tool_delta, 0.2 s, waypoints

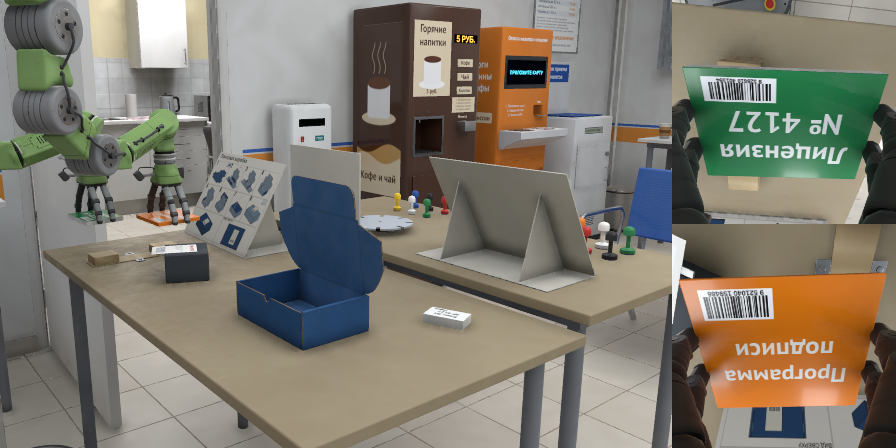R -474 378 1813, 0 100 1, -65 -1 76, 126, tips 18 -77 144, 18 77 144, -18 78 144, -18 -77 145. L -694 383 1849, 0 100 0, -66 0 75, 126, tips 18 80 143, 18 -80 143, -18 -80 143, -18 80 143. Base. Camera 510, 0 22 98, 100 0 0

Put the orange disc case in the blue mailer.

R516442499501500501497t500510503i500483505m500482506r500519506 L486465500500500502500t500487505i500520507m500515505r500482506
